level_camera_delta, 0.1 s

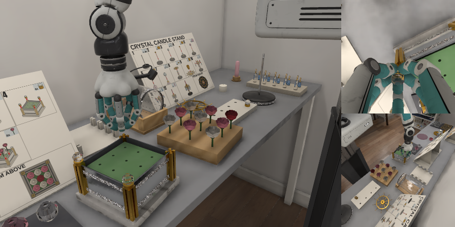R -137 298 601, 1 100 0, -42 1 -91, 14, tips 0 -14 145, 13 -5 145, 8 12 145, -9 12 145, -14 -5 145. Base. Camera 431, -1 41 91, 100 3 0

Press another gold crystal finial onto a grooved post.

R501502499500500500486t500518489i478509484m485479482r514478482l526508481 B500500500
